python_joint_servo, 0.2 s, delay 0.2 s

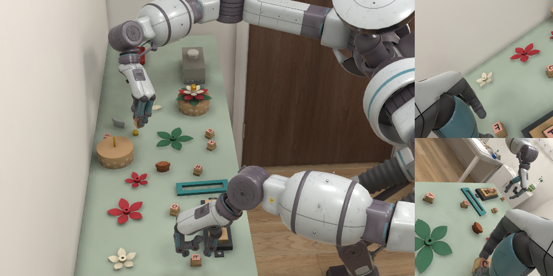R joints 130 31 -89 76 124 -73 -77, 838 -33 907, 17 6 -98, -41 91 -1, 6, tips 21 38 153, 24 75 155, 9 55 82. L joints -10 95 45 115 73 -54 35, 688 477 865, 0 -1 -100, -100 3 0, 18, tips 21 -32 153, 23 -85 155, 9 -55 92. Torso joints 272. Base. Camera 732 1426 1920, -6 -80 -60, -100 7 1
right.servo_j([2.266, 0.543, -1.556, 1.320, 2.166, -1.268, -1.346])
right.gripper.move(0.006)
right.move_thumb(0.021, 0.038, 0.153)
right.move_index(0.024, 0.075, 0.155)
right.move_middle(0.009, 0.055, 0.082)
left.servo_j([-0.173, 1.666, 0.781, 2.011, 1.271, -0.950, 0.604])
left.gripper.move(0.018)
left.move_thumb(0.021, -0.032, 0.153)
left.move_index(0.023, -0.085, 0.155)
left.move_middle(0.009, -0.055, 0.092)
torso.move(0.272)
base.move(0.000, 0.000, 0.000)

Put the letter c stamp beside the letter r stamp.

right.servo_j([2.253, 0.401, -1.534, 1.344, 2.217, -1.379, -1.498])
right.gripper.move(0.000)
right.move_thumb(0.022, 0.044, 0.151)
right.move_index(0.025, 0.068, 0.153)
right.move_middle(0.009, 0.055, 0.081)
left.servo_j([-0.174, 1.663, 0.780, 2.009, 1.264, -0.947, 0.603])
left.gripper.move(0.017)
left.move_index(0.022, -0.085, 0.155)
